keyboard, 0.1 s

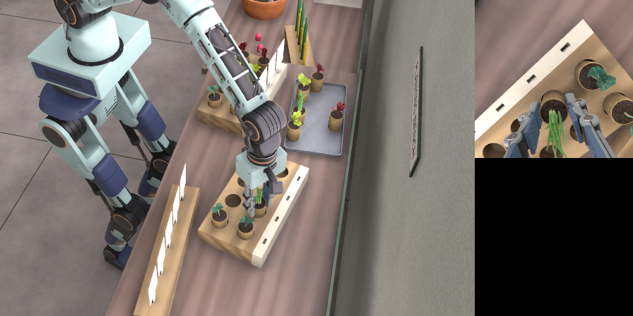R 52 1007 683, 0 100 0, -81 0 -59, 37. Camera 1091, 0 77 63, 100 0 0

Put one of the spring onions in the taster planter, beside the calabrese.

> f2 x1
